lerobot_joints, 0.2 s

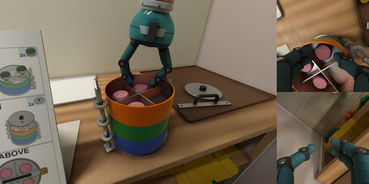R joints 82 77 -75 101 95 -81 -43, 461 -326 143, -1 -1 -100, 9 100 -1, 30, tips 0 -24 145, 12 23 146, -12 23 147. L joints 114 49 -107 106 -80 71 3, 438 138 143, 5 18 -98, 32 -93 -16, 43, tips 0 30 146, 12 -30 147, -12 -29 147. Torso joints 481. Base. Head 24 30. Camera 191 37 260, 79 36 -50, 41 -91 0
{"right_j1.pos": 82.2, "right_j2.pos": 77.2, "right_j3.pos": -75.4, "right_j4.pos": 100.8, "right_j5.pos": 94.9, "right_j6.pos": -81.3, "right_j7.pos": -43.3, "right_grip.pos": 24, "right_thumb_x.pos": 0.0, "right_thumb_y.pos": -23.9, "right_thumb_z.pos": 145.2, "right_index_x.pos": 11.5, "right_index_y.pos": 23.0, "right_index_z.pos": 146.5, "right_middle_x.pos": -11.5, "right_middle_y.pos": 22.7, "right_middle_z.pos": 146.5, "left_j1.pos": 113.8, "left_j2.pos": 48.7, "left_j3.pos": -106.9, "left_j4.pos": 105.7, "left_j5.pos": -80.1, "left_j6.pos": 71.3, "left_j7.pos": 2.9, "left_grip.pos": 34, "left_thumb_x.pos": 0.0, "left_thumb_y.pos": 30.2, "left_thumb_z.pos": 145.6, "left_index_x.pos": 11.5, "left_index_y.pos": -29.6, "left_index_z.pos": 146.7, "left_middle_x.pos": -11.5, "left_middle_y.pos": -29.4, "left_middle_z.pos": 146.6, "t1.pos": 480.9, "forward.pos": 0.0, "left.pos": 0.0, "turn_left.pos": 0.0, "pan.pos": 24.3, "tilt.pos": 30.1}

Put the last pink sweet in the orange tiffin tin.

{"right_j1.pos": 82.2, "right_j2.pos": 77.2, "right_j3.pos": -75.4, "right_j4.pos": 100.9, "right_j5.pos": 94.9, "right_j6.pos": -81.3, "right_j7.pos": -43.3, "right_grip.pos": 24, "right_thumb_x.pos": 0.0, "right_thumb_y.pos": -24.0, "right_thumb_z.pos": 145.6, "right_index_x.pos": 11.5, "right_index_y.pos": 23.2, "right_index_z.pos": 146.7, "right_middle_x.pos": -11.5, "right_middle_y.pos": 22.7, "right_middle_z.pos": 146.8, "left_j1.pos": 114.1, "left_j2.pos": 48.9, "left_j3.pos": -106.7, "left_j4.pos": 105.7, "left_j5.pos": -79.7, "left_j6.pos": 71.7, "left_j7.pos": 2.7, "left_grip.pos": 35, "left_thumb_x.pos": 0.0, "left_thumb_y.pos": 30.4, "left_thumb_z.pos": 145.6, "left_index_x.pos": 11.5, "left_index_y.pos": -29.9, "left_index_z.pos": 146.7, "left_middle_x.pos": -11.5, "left_middle_y.pos": -29.8, "left_middle_z.pos": 146.7, "t1.pos": 480.9, "forward.pos": 0.1, "left.pos": 0.1, "turn_left.pos": 0.0, "pan.pos": 24.3, "tilt.pos": 30.1}
